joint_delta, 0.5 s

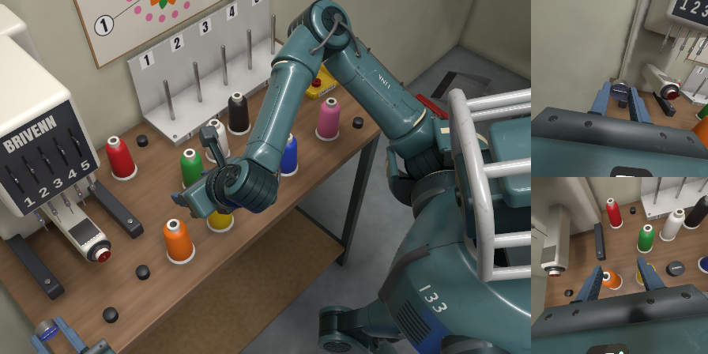R joints 132 25 -113 109 -97 98 -62, 486 -170 193, 53 -50 -69, -68 -73 0, 59. L joints 78 39 -83 80 29 4 52, 688 80 141, 72 -70 0, -70 -72 1, 31. Torso joints 254. Base. Camera 345 351 901, 2 -61 -79, -100 -2 0

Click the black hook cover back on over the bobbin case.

R493811503600645456341507 L310394706647378283432487 T499 B500500500
